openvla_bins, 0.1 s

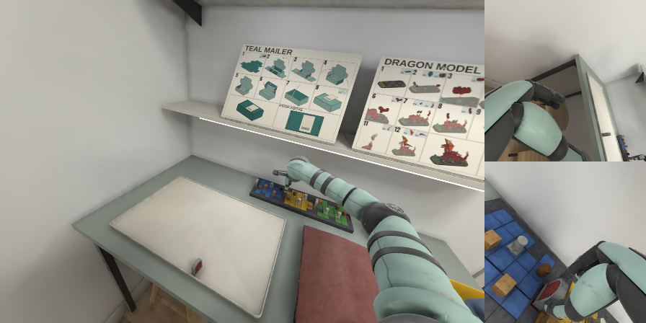R 214 130 783, -13 86 49, 36 -42 83, 17, tips 13 17 105, 12 56 105, 6 38 53. L -326 427 1, 62 -45 64, 71 -4 -71, 81, tips 13 10 103, 18 -89 104, 3 -90 105. Base. Head -33 18. Camera 524, 12 -86 -49

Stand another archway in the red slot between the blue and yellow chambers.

128 129 128 127 127 127 7 128 128 128 128 128 128 128 128 128 128 128 128 128 128 128 255 128 128 128 128 128 128 128 128 128 128 128 128 128 128
